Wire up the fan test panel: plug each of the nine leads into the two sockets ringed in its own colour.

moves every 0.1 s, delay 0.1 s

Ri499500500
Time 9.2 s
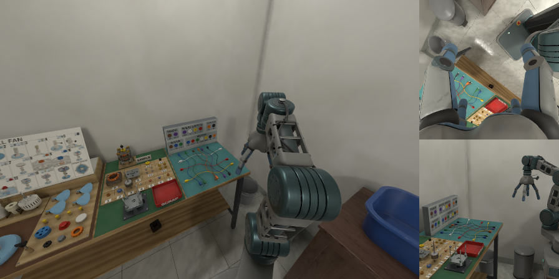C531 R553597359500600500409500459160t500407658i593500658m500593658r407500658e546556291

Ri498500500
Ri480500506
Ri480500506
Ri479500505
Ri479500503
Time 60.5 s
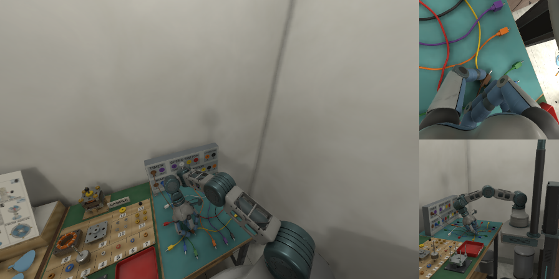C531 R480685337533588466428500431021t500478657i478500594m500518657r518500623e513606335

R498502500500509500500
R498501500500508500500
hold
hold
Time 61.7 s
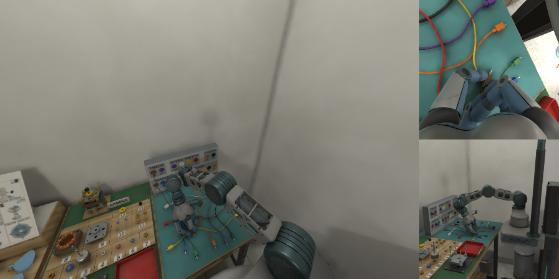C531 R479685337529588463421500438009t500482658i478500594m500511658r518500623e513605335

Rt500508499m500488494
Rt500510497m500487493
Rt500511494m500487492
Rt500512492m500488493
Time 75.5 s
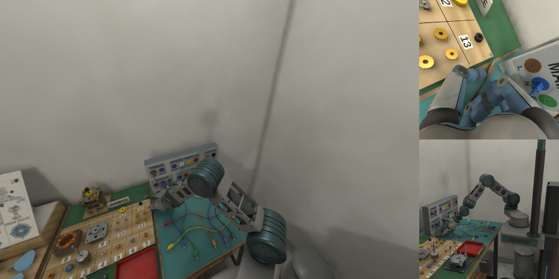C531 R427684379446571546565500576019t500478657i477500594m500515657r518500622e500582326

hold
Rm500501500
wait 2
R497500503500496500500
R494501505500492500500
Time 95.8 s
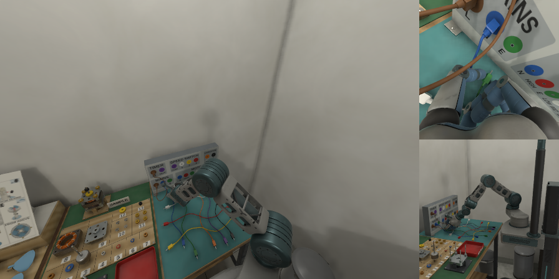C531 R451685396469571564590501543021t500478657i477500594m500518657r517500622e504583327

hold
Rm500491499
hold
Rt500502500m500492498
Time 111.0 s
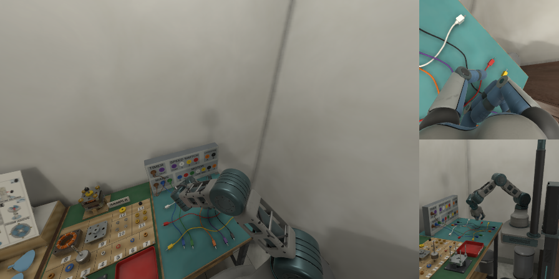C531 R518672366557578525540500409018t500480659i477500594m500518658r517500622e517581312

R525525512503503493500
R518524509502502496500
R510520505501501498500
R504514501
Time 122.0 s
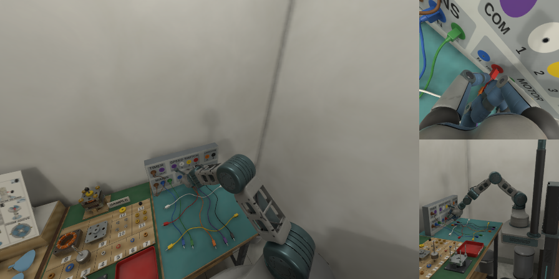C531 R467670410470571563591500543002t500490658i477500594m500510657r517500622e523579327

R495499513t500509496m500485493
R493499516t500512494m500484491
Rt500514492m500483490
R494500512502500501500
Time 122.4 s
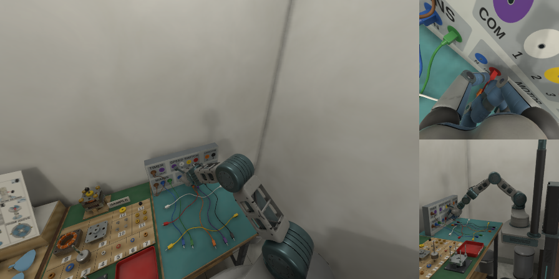C531 R466670412471572563590500543001t500489658i477500594m500509657r517500622e522579330

hold
R495499512
hold
Rt500489498m500508500
hold
Rt500489498m500508500
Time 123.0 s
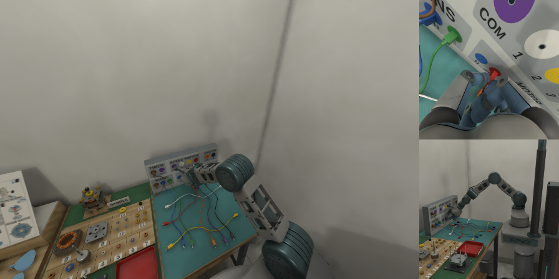C531 R466670412470572563590500543002t500489657i477500594m500510656r517500622e522579330

R498502503t500488500m500508500
Rt500495502m500504501
Rt500500502m500501501
Rt500504502m500498501
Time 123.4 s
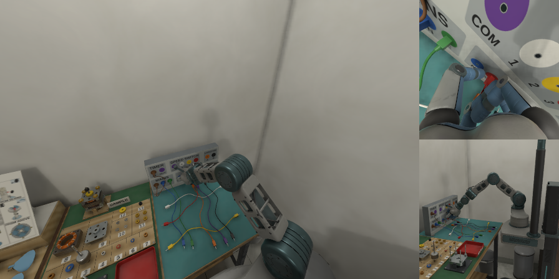C531 R465670415470571564590500543028t500474656i477500594m500520657r517500622e522580330

hold
Rt500503500
Rt500501500
hold
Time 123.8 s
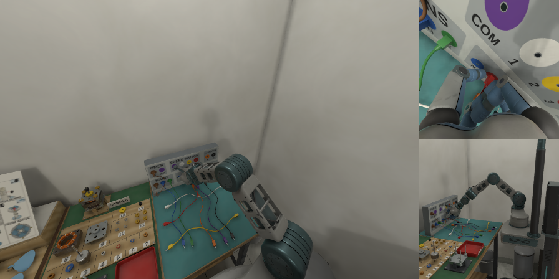C531 R465670414470571564590500543021t500478658i477500594m500518657r517500622e522580330

hold
R501496499
R502492497
R506487492499500500500
R510485488498500499500
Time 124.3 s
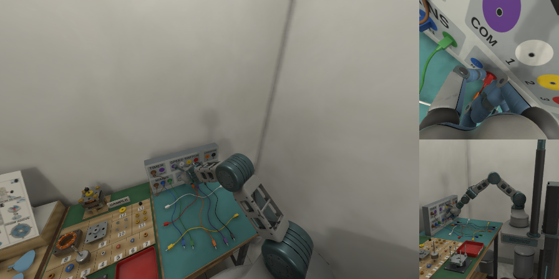C531 R466668413470571564590500543021t500478658i477500594m500518657r517500622e523579329

R519485481495500497500
R526487475492500496500
R535491470489501495500
R539496467488501495500
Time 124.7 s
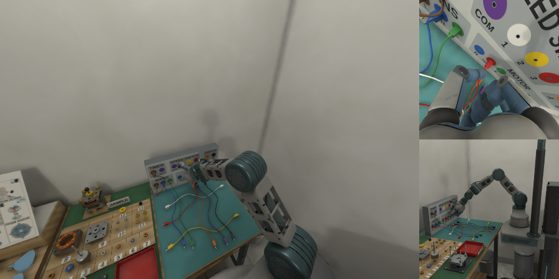C531 R475662405473577558591500542021t500478658i477500594m500518657r517500622e530572323

R538499469488501495500
R533500473489501495500e520493484
R524501480491501496500e514496489
R516501487494500497500
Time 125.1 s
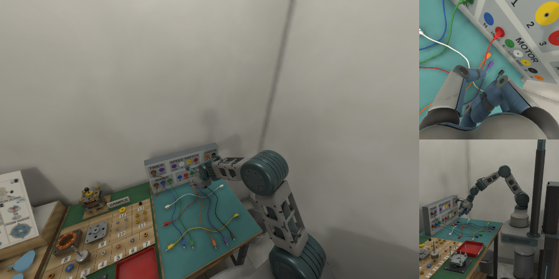C531 R489662392479586546591500541021t500478658i477500594m500518657r517500622e539566315

R508501494
hold
hold
hold
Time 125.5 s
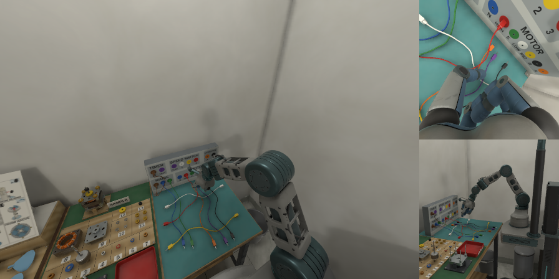C531 R493662390481588543591500541021t500478658i477500594m500518657r517500622e542565314

hold
R497502507503500501500
R495504514506500503500
R491507525511500505500
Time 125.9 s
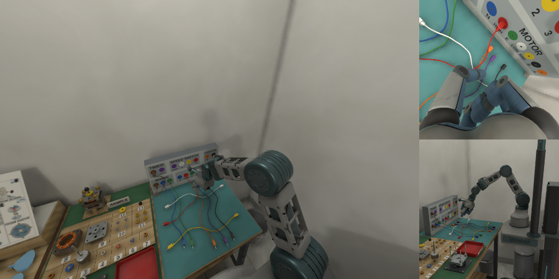C531 R492662392480587545591500541021t500478658i477500594m500518657r517500622e541565314

R489510532515499507500
R488516533515499507500
R490522528513499506500
R494529517508499504500
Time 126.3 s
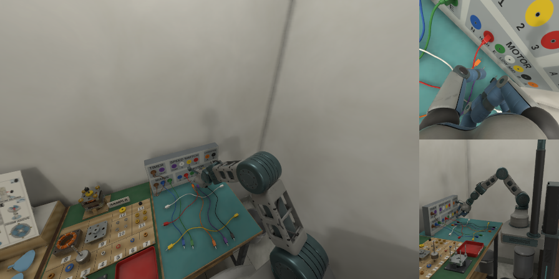C531 R487667404472575560591500542021t500478658i477500594m500518657r517500622e538570320

R498533508504500502500
R500533502502500501500
R499530500e491519510
R500522499e494514507
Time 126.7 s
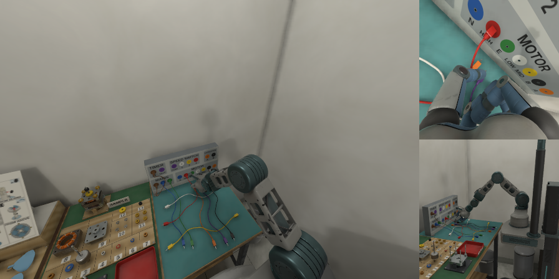C531 R486680408470571564591500542021t500478658i477500594m500518657r517500622e533578327

R500513499e497508503
Re499504501
R500502500
hold
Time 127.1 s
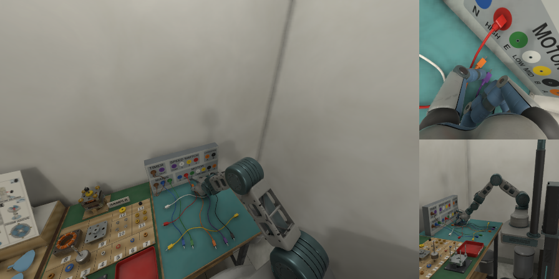C531 R486685408470571564591500542021t500478658i477500594m500518657r517500622e531583329

R500500500
hold
Rt500502500m500498500
Rt500506500m500491500
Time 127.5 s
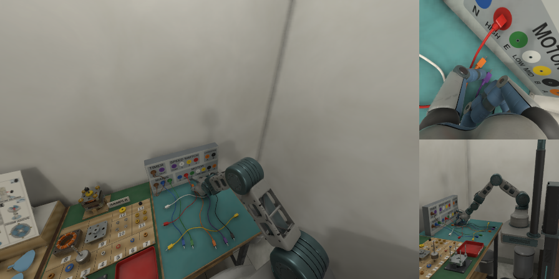C531 R486685408470571564591500542021t500478658i477500594m500518657r517500622e531583329

Rm500491500
Rm500492499
Rm500494498
Rt500503499m500492496
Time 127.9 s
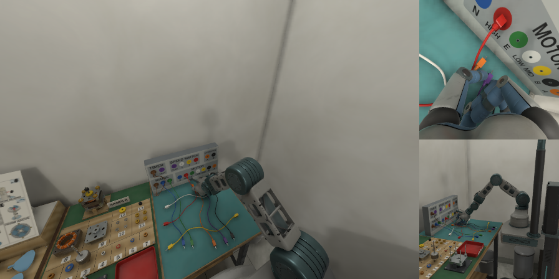C531 R486685408470571564591500542009t500483658i477500594m500511658r517500622e531583329

Rt500504498m500489494
Rt500506497m500487492
Rt500507496m500486492
Rt500509495m500486491
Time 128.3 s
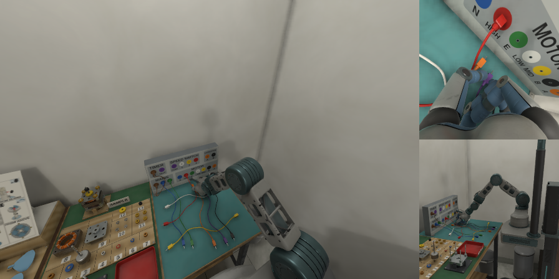C531 R486685408470571564591500542007t500482658i477500594m500508657r517500622e531583329

Rt500511495m500486491
hold
hold
R500496500
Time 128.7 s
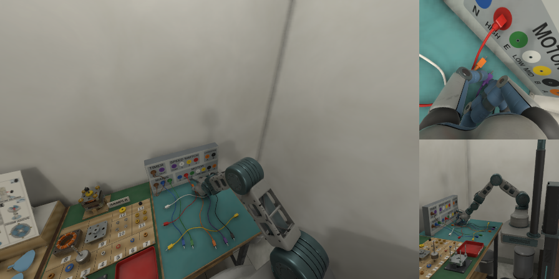C531 R486685408470571564591500542007t500483658i477500594m500508656r517500622e531583329

R500491500
R500484500
R500478500
R500472500
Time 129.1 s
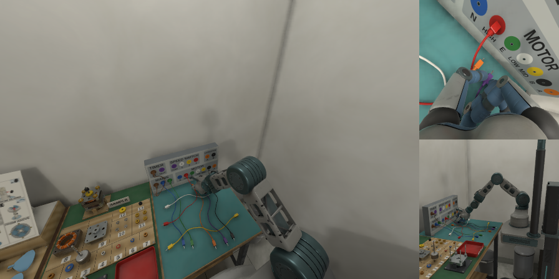C531 R486681408470571564591500543007t500483658i477500594m500509656r517500622e532581328

R499468500
R497465499
R494465497
R487466494500499500500
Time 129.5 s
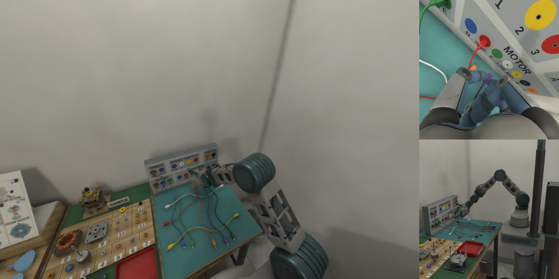C531 R485667407470571564590500543007t500483658i477500594m500509656r517500622e535574323

R480467491
R472467488500498500500
R468467485500498500500
R465467484500498500500
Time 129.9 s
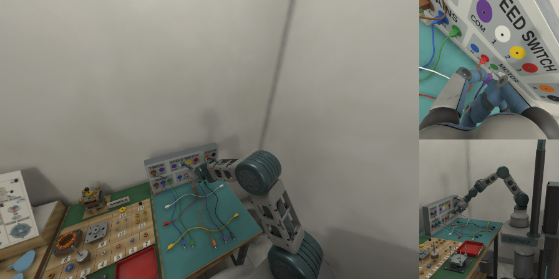C531 R476653403468571563590500545007t500483658i477500594m500509656r517500622e536568317

R465468484500498500500
R467472487500498499500e491498493
R470478491
R475488498500499500500
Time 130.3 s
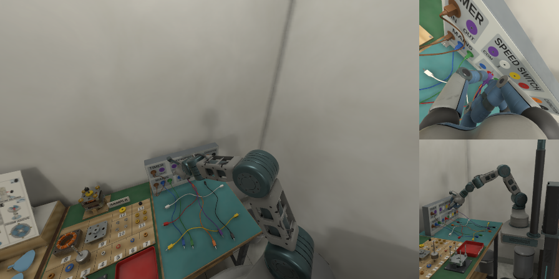C531 R462641397467571562588500547007t500483658i477500594m500509656r517500622e533565313

R480497505
R487505511500499500500
R492509512
R495508510
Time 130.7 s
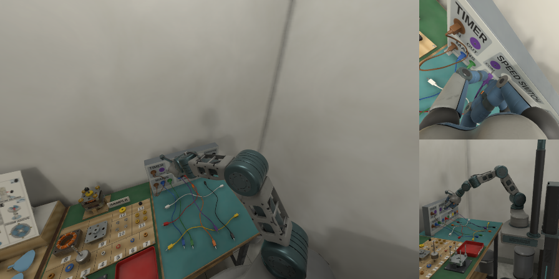C531 R455640400466571562588500548007t500483658i477500594m500509656r517500622e528567316

R497506507
R498502503
hold
hold
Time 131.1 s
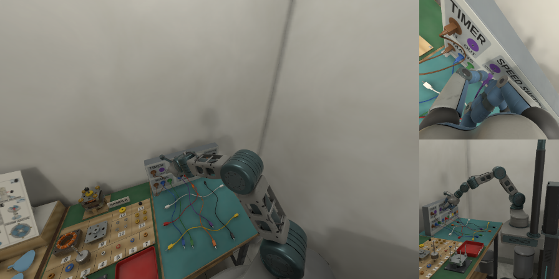C531 R454642402466571562588500548007t500483658i477500594m500509656r517500622e526568318

hold
hold
R499500503500502500500
R497501506499503500500
R496501506499503500500
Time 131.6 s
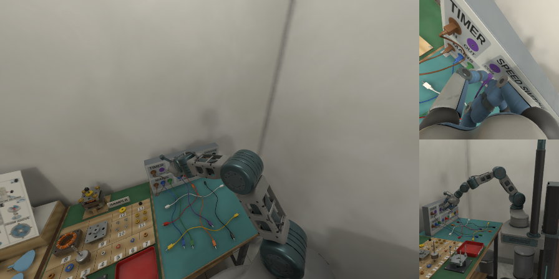C531 R454642402467571562588500547007t500483658i477500594m500509656r517500622e525568319

R497500505
R499499503
hold
hold
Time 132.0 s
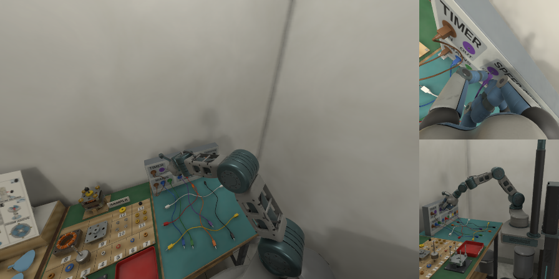C531 R452642404468571562589500545006t500483658i477500594m500509656r517500622e523569320

R498501505
R496502509
R497502508t500502500m500499500
R498502506t500503499m500498500
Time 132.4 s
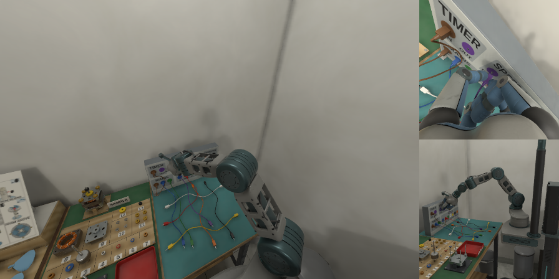C531 R452642406468572562589500545006t500483658i477500594m500508656r517500622e522570322

Rt500504499m500497501
Rt500506497m500495499
Rt500507497m500492498
Rt500508496m500490495
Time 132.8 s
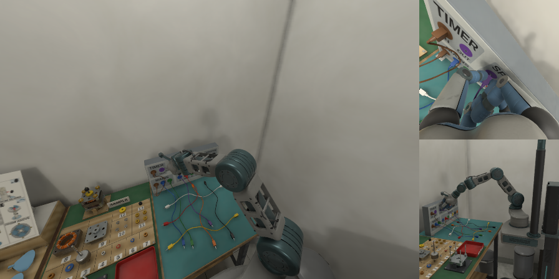C531 R451643407468571562589500545008t500483658i477500594m500510658r517500622e522570322

hold
hold
Rt500491500m500508501
Rt500486499m500508500
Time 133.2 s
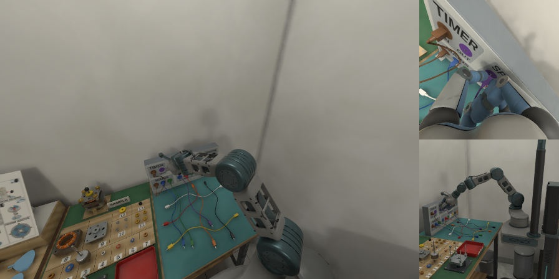C531 R451643407468571562589500545007t500484658i477500594m500510658r517500622e522570322

Rt500487498m500508500
Rt500495500m500506500
Rt500504501m500502500
Rt500507501m500500499
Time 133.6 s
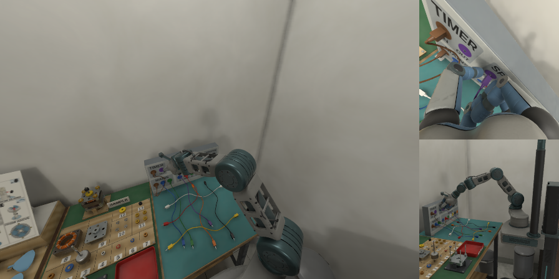C531 R451643407468571562589500545028t500471656i477500594m500518658r517500622e522570322

hold
Rt500503500
hold
hold
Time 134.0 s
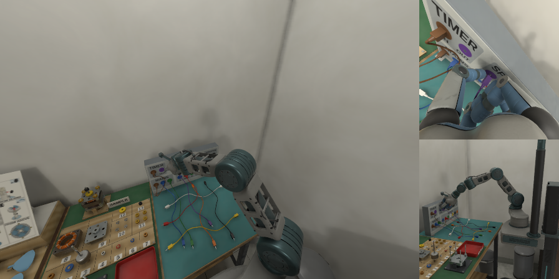C531 R451643407468571562589500545021t500478657i477500594m500518657r517500622e522570322

R501501497
R502502494
R503503490501501500500
R503503488501502500500
R503503488500502500500
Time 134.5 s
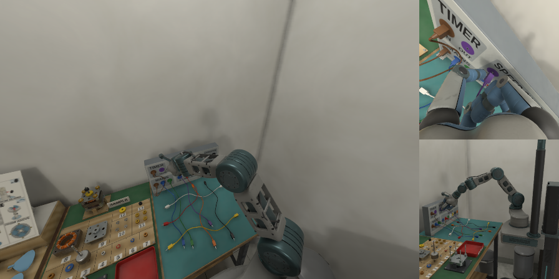C531 R452644405469571563590500545021t500478657i477500594m500518657r517500622e522570321

R502502492
hold
hold
R500500500
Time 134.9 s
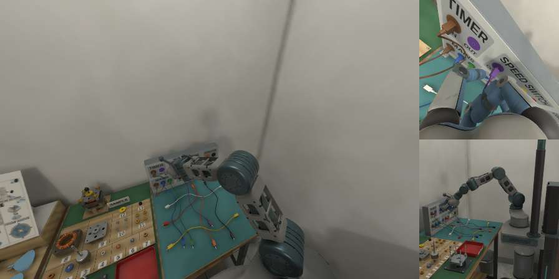C531 R453645401470571564590500543021t500478657i477500594m500518657r517500622e523569318

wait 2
Rt500514499m500490498
hold
Rm500490498
hold
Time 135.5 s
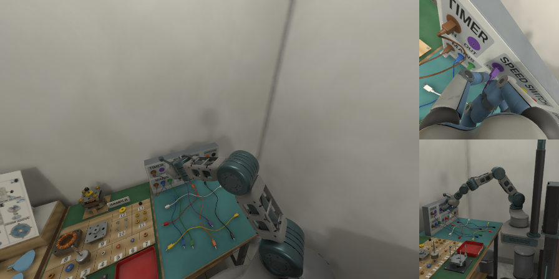C531 R453645401470571564590500543002t500489657i477500594m500510656r517500622e523569319

Rt500505499m500491497
Rt500507498m500487494
Rt500510497m500485493
Rt500512495m500483490
Rt500513493
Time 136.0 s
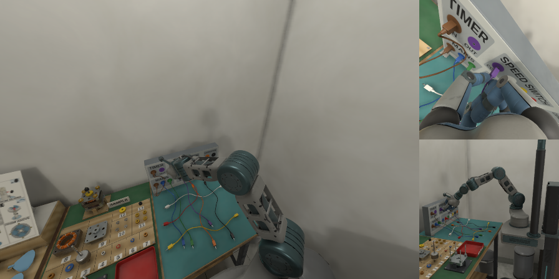C531 R453645401470571563590500543001t500490658i477500594m500510658r517500622e523569319

Rt500514491
hold
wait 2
R498499503
R497498506
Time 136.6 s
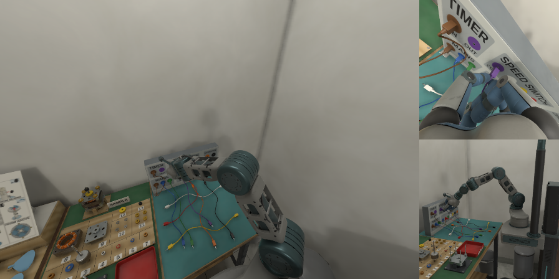C531 R453645401470571563590500543000t500490658i477500594m500510658r517500622e523569319

R496498509
R495498512t500503498m500492495
R495499513t500504496m500489493
R494499515t500506496m500487492
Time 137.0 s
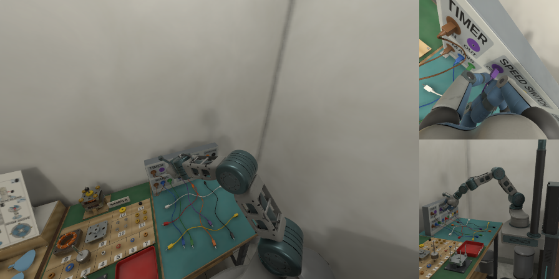C531 R452644403470572563590500543001t500490658i477500594m500510657r517500622e522570320

R494500515t500509495m500484490
R494500514t500512494m500484490
R494501512t500514494m500485492
hold
